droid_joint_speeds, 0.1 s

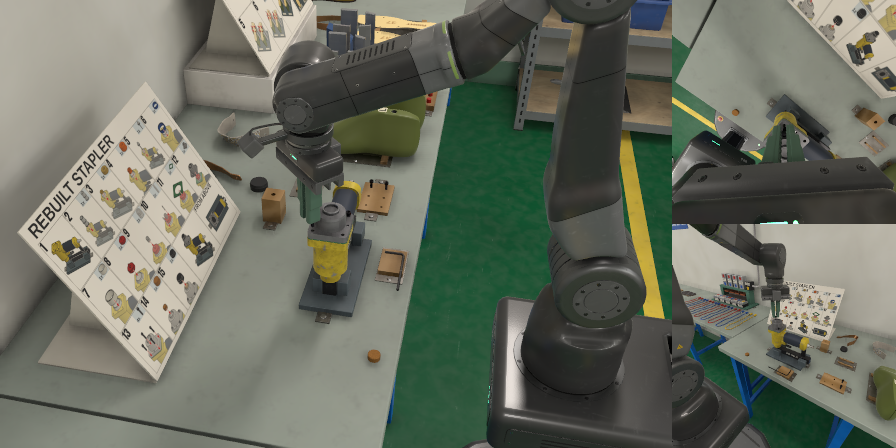R joints -5 19 94 0 67 -40, 472 -32 996, 0 0 -100, 71 -71 0, 7. Torso joints 403. Base. Camera 261 821 1673, 15 -77 -62, -98 -20 1

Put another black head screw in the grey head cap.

[0.00, 0.04, 0.06, 0.00, -0.09, 0.00, 1.00, 0.000, 0.000, 0.000, 0.00]
